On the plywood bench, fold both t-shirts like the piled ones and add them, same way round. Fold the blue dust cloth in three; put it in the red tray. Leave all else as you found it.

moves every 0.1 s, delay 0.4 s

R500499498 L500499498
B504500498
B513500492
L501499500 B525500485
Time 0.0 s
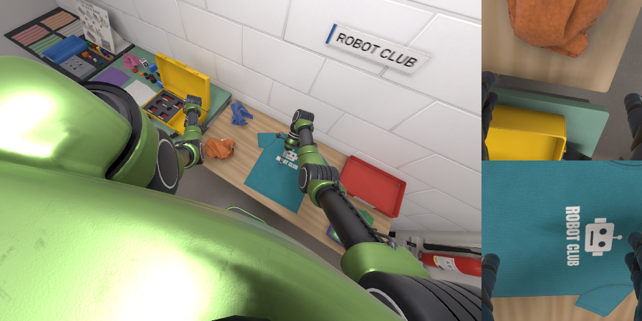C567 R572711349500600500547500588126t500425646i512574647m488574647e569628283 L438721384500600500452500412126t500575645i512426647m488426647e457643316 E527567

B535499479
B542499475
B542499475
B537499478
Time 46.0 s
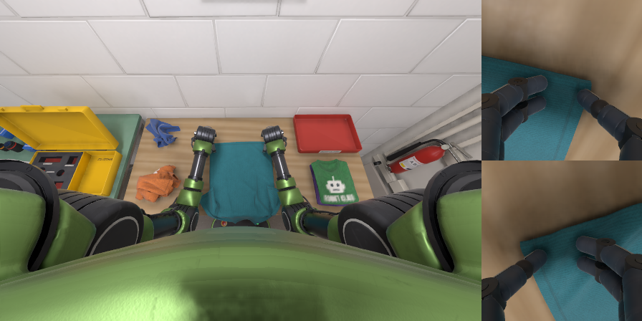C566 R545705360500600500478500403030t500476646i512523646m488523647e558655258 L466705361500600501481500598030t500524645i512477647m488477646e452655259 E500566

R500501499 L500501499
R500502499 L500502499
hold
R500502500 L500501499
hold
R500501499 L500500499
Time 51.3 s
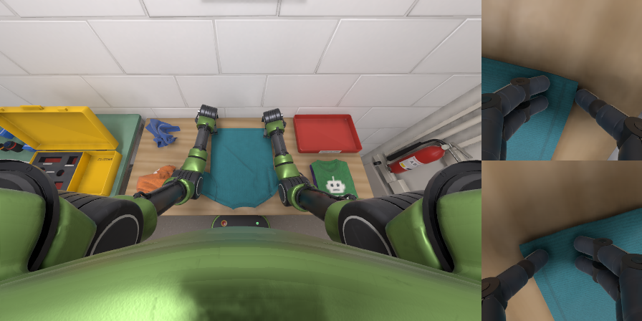C566 R548705384500600500478500403024t500479645i512520647m488520647e555648281 L467706392500600500480500598024t500522645i512480646m488480647e457646288 E500566

R462485500500492500500 L484484445500494500500i500494502
R460488501500492500500 L484487444500494500500
R459491500500491500500 L484490443499495500500
R458493500500491500500 L484491443499495500500
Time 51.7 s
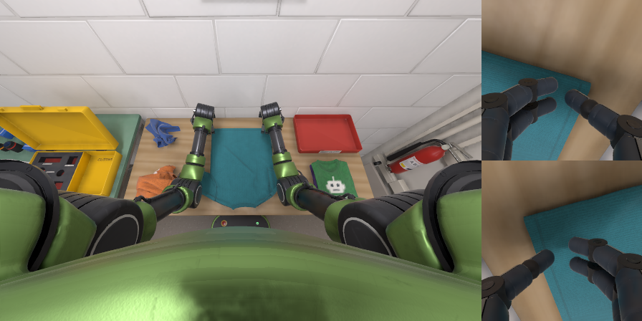C566 R540695385500600500484500401018t500482645i512517646m488516647e553647283 L463694380500600500476500597010t500514644i512486645m488487645e454651276 E500566

R455494500500490500500 L485494442499494500500
R453496501500490500500 L486496441499494500500
R449498501500490500500 L487498441499494500500
R446499502500489501500 L488499442499495500500
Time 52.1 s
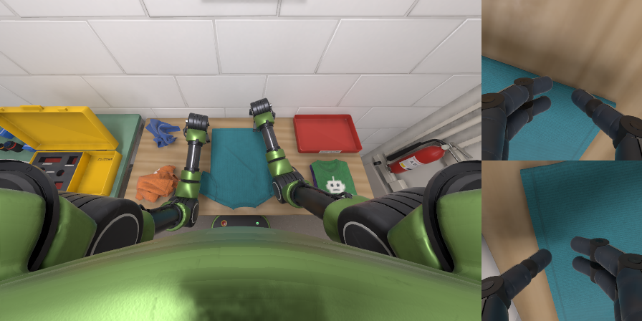C566 R529691385501600500492500400020t500481646i512518647m488518647e550646285 L458690365500600501470499595019t500519645i512482646m488482646e452654264 E500566

R443500503500489501500 L490501444500495500500
R442501503500489501500 L491502445500495500500
R442502504500489501500 L491503447500495501500
R442504503500488500500 L492504448499495501500
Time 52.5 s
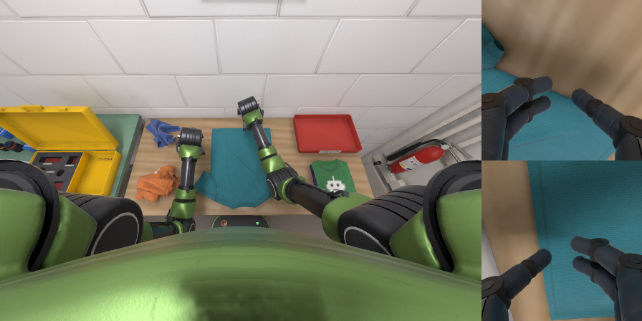C566 R514690386501600500504500400020t500481646i512518647m488518647e544643288 L453688346500600500464500593020t500519645i512482647m488482646e450656246 E500566

R442504503500488500500 L493506450499496500500
R442507503500488501500 L494509451500496500500
R444511503501488501500 L495514453500496500500
R452515503501489501500 L496518460500496500500
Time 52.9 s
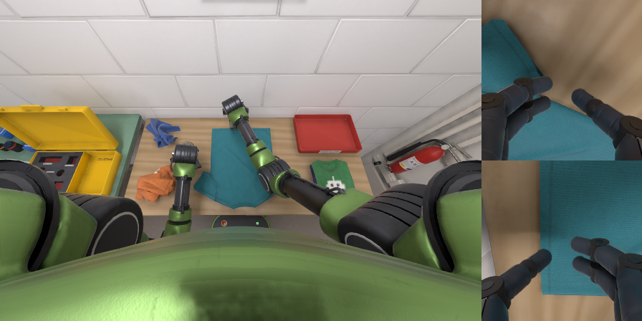C566 R495691388501600499516499401020t500481646i512518647m488518647e536638294 L449689328500600501459499591020t500519645i512482647m488482646e448654228 E500566

R465518502501491501500 L498521470500497500500
R479515501 L499518481500498500500
R491510500 L501512490
hold
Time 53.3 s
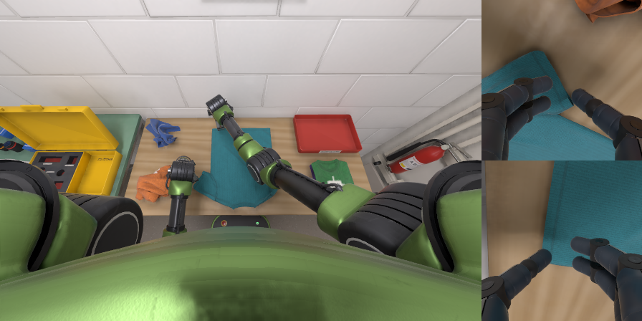C566 R475693390501600499530499405020t500481646i512518647m488518647e526629300 L447692312500600500454500589020t500519645i512482647m488482646e447648211 E500566

hold
hold
hold
hold
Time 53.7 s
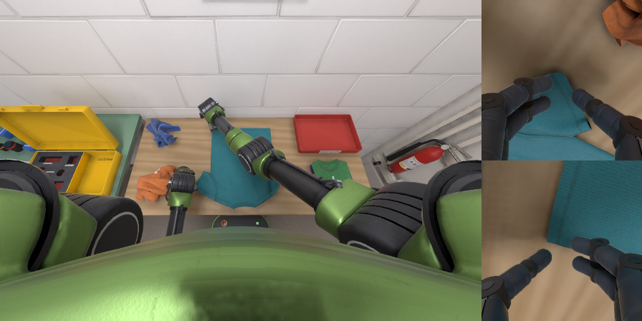C566 R466699391500600500537499407020t500481646i512518647m488518647e520620306 L446698304500600500452500588020t500519645i512482647m488482646e446644203 E500566

hold
R502498499
L502499499
hold
R501499498
hold
